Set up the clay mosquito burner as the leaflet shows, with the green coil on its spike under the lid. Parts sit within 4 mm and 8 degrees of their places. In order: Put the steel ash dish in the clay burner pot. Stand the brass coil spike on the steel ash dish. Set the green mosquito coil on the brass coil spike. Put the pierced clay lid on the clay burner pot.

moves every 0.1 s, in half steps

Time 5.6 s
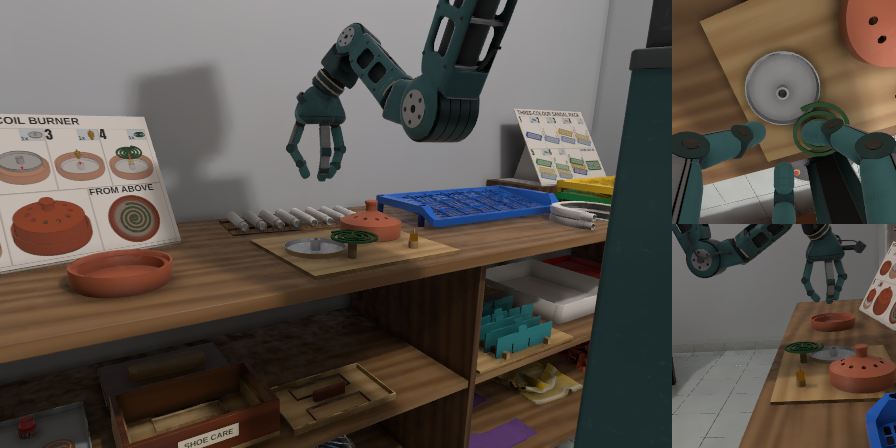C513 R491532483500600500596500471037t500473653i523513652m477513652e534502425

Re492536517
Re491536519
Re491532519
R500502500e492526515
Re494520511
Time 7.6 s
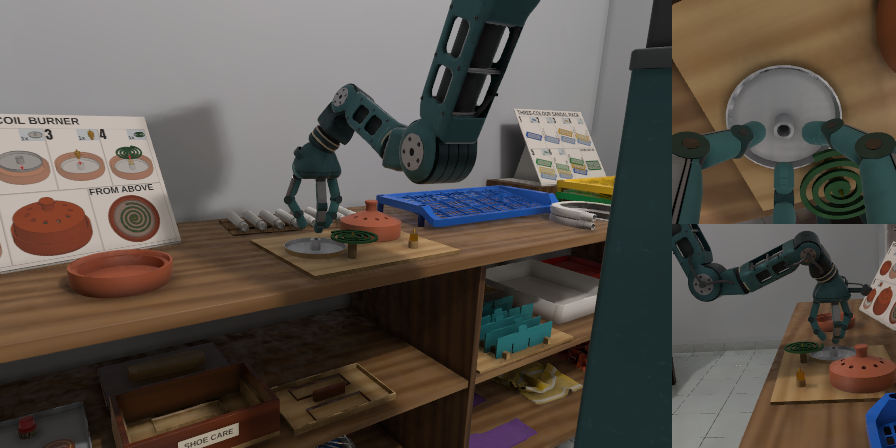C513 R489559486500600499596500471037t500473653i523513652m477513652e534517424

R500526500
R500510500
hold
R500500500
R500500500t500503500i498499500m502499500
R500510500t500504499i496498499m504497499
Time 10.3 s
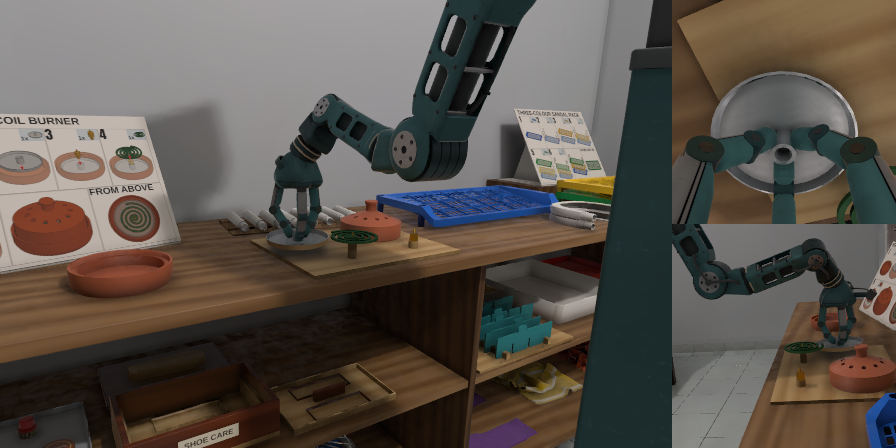C513 R479561485500600501596500472015t500484652i513508652m486508653e531516424

R455466474500494500500t500513494i485491492m517490490
R435476459500492500500
R419486445500490500500i486492492
R411494439500490500500
R409498439500490500500
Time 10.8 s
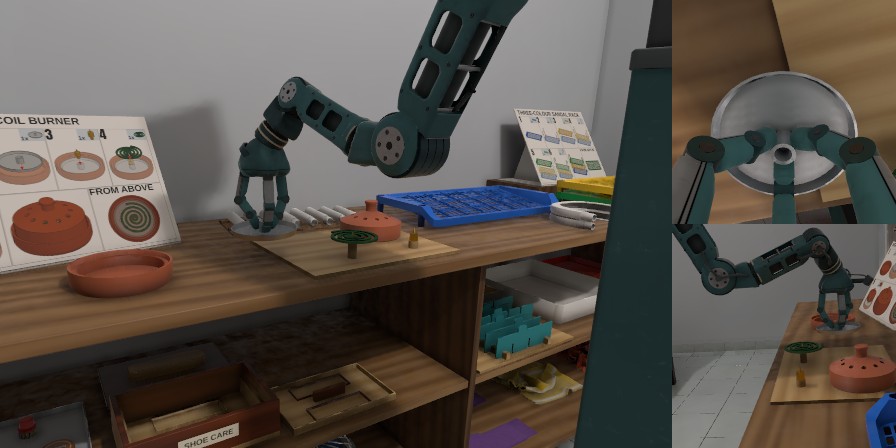C513 R463556474500600501598500479015t500484652i513507652m486508652e523514423

R409498439500490502500
R409498439500490502500
R409500439500490502500
R409500439500490500500
R409500439498490500500
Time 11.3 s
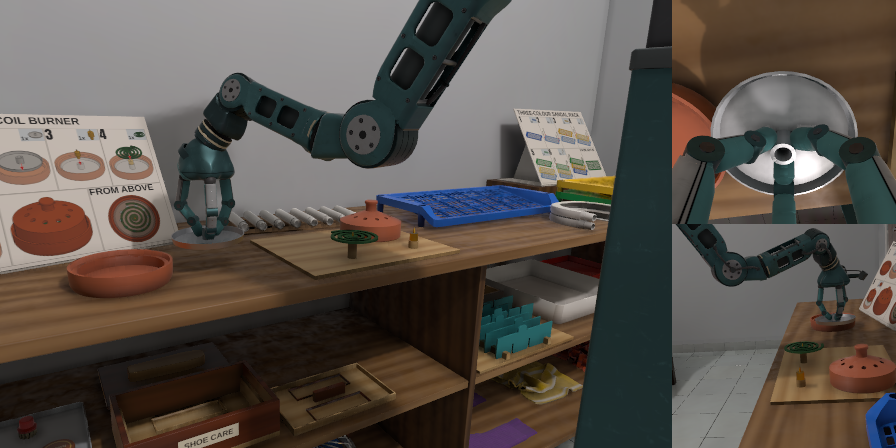C513 R439556458500600501599500487015t500484652i513507652m486508652e511510420

R409498439500490502500m516489490
R411500439500490502500m516489490
R413502442500490502500m516489490
R420502447500492500500m516489490
R439504457500494500500m516489490
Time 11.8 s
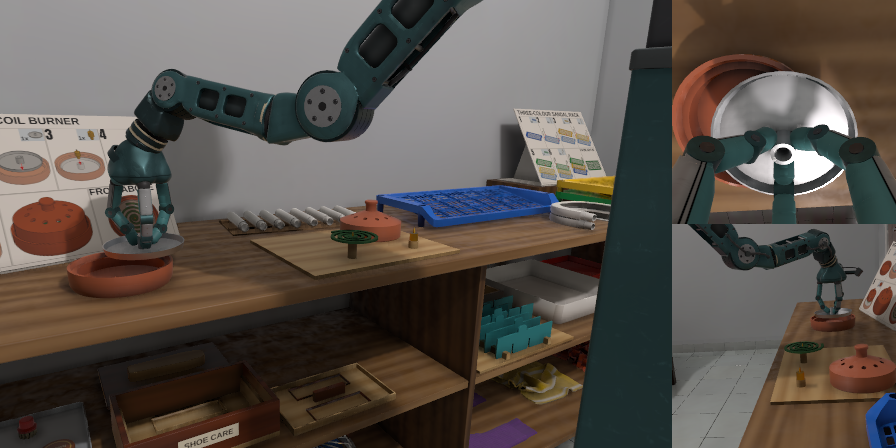C513 R417556443501600500600499496015t500484652i513507652m486508652e496501417

R459504472500496502500m516489490
R480504487m516489490
Rt500511495i489493494m513490492
Rt500509496i491494495m511491494
Ri491494495m511491494
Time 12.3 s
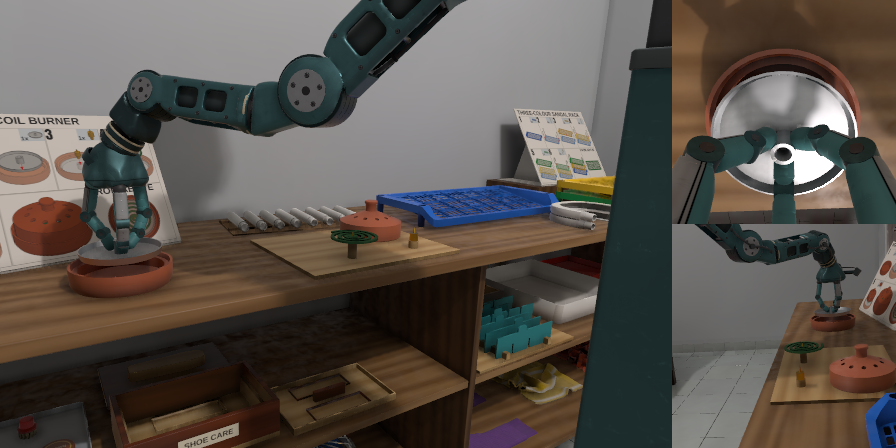C513 R411557439500600500600500498015t500484652i513508652m486508652e491497416

Ri491494495m511491494
R500508500498500500500i491494495m511491493
R500518500496500501500i491494495m511491493
R500528502496500501500i491494495m511491493
R502532502i491494495m511491494
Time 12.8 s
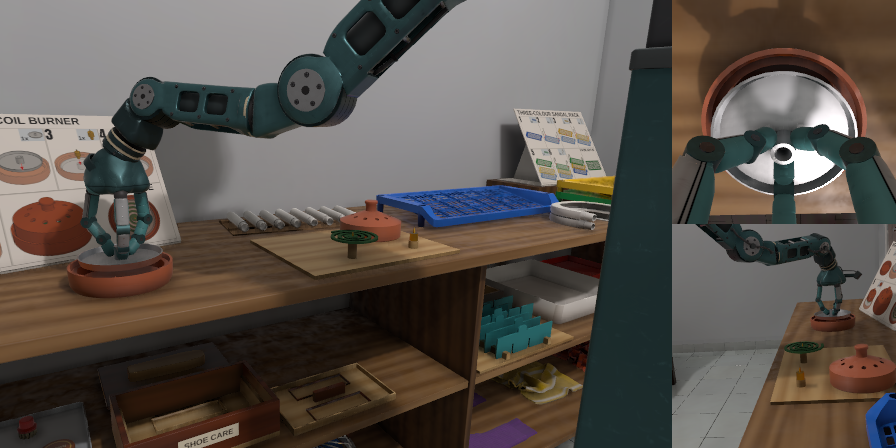C513 R411561439499600498600501498015t500484652i513508652m486508652e491497417

R500530502i491494495m511491494
R500524500t500511495i489493494m512490492
R500518500t500512494i488492493m514489491
R502516500t500513494i486491492m516488490
Rm515488490
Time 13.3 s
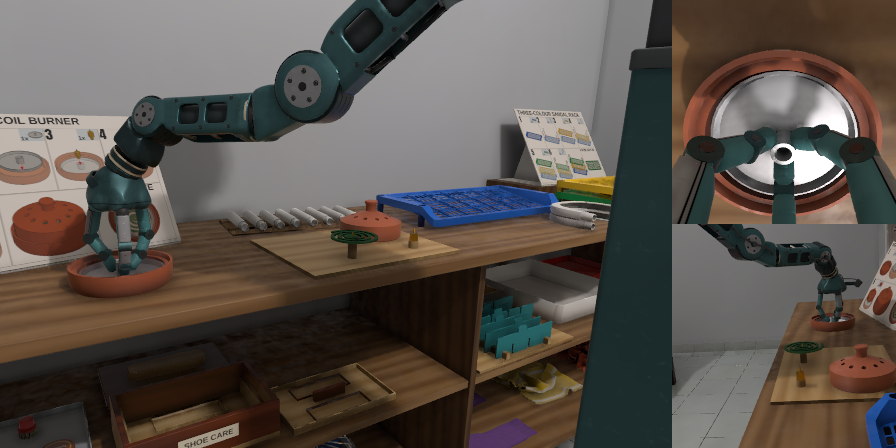C513 R412567439499600498600501498015t500484652i513508652m486508652e490496417

Rm515488490
Ri486491492m515488490
Ri486491492m515488490
R500500500t500510495i490493494m512490493
Rt500503498i496498498m504497498
Rt500499500i501500500m499500500
Rt500499500i501501500m499501500
Rt500498500i501501500m499501500
Rt500498500i502501500m498501500
Rt500496500i504503500m496502500
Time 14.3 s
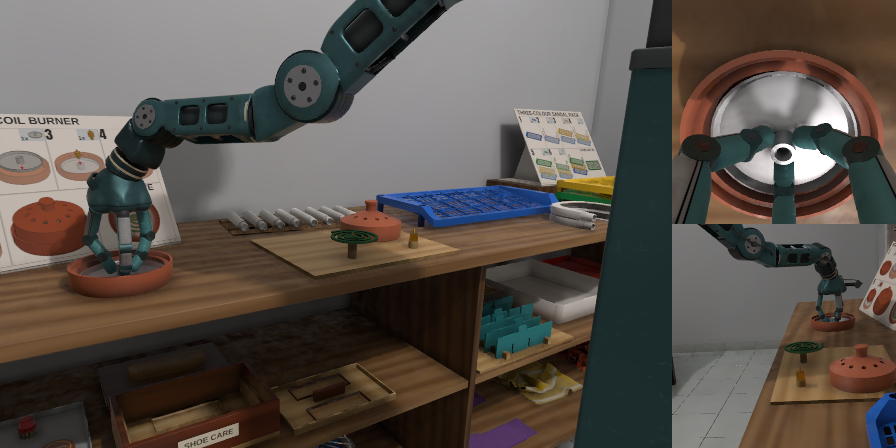C513 R412567439499600498600501498021t500481652i516509652m483510653e490496418

hold
Rm498501500
Rt500499500
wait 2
R500484500t500495500i505503500m496503500
R502464500504500499500t500494500i506503500m495503500
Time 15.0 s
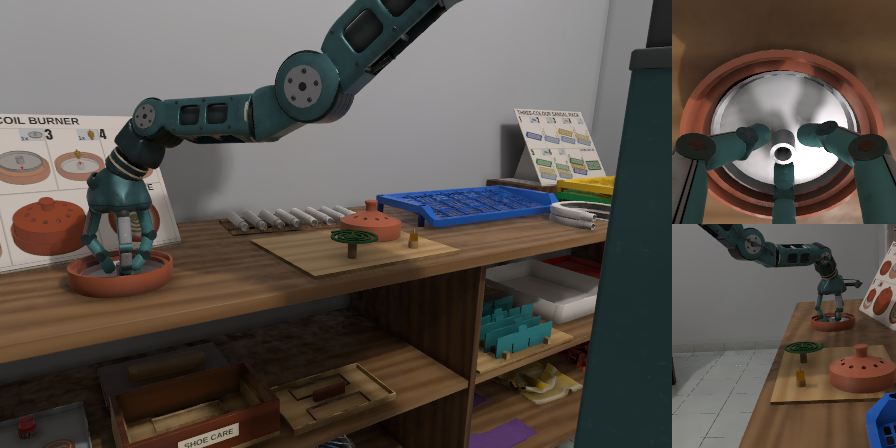C513 R412566439499600498600501498030t500477652i520511652m480512653e490496417

R513442506504502499500
R531430512502504498500
R559436526500508500500t500499500
R584454536498510500500
R599476542498512498500
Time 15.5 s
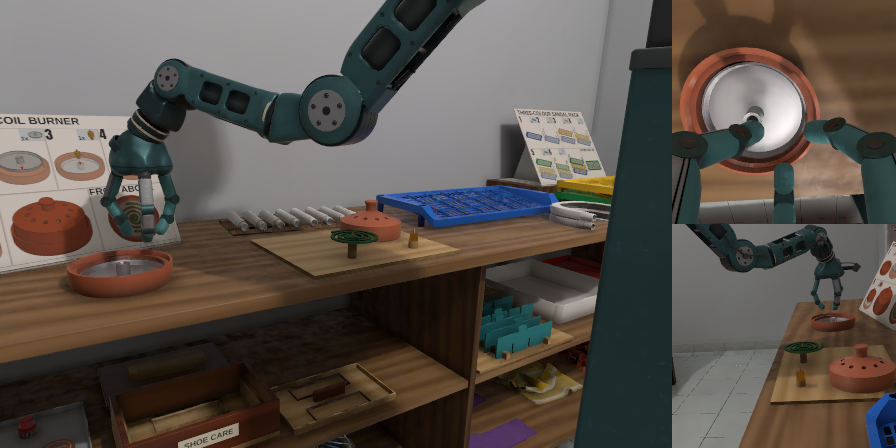C513 R422552444499600500600501493040t500472652i525514652m476514653e500505417

R601488544500512498500
R603498542500510498500
R603502542500510498500
R603502544498512498500
R603500546500512498500
